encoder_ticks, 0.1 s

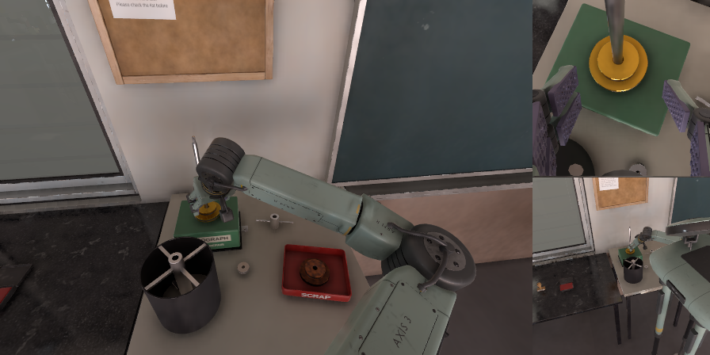R joints 69 88 -75 122 -108 77 -137, 761 -36 171, 57 11 -82, 19 -98 0, 76. Torso joints 610. Base. Camera 239 -26 615, 77 -24 -59, -30 -95 0
2831,3048,1191,3438,822,2928,485,76,610,0,0,2048

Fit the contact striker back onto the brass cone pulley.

2851,3052,1221,3443,833,2942,486,46,610,0,0,2048
